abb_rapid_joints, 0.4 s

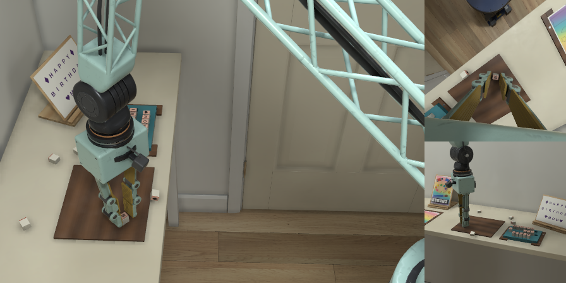R joints 32 53 116 2 12 10, 608 -366 42, 1 0 -100, 70 72 1, 27. Torso joints 244. Base. Camera 406 424 1035, 1 -71 -70, -100 -2 1
MoveAbsJ [32.5,52.6,115.6,1.6,11.7,10.2], vmax, fine, tool0;
g_MoveTo 27.2;
Set_torso [243.6];
Set_base [0.0,0.0,0.0];

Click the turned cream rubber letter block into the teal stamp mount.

MoveAbsJ [32.4,52.7,115.7,0.8,11.4,11.1], vmax, fine, tool0;
Set_base [-0.1,0.0,0.0];
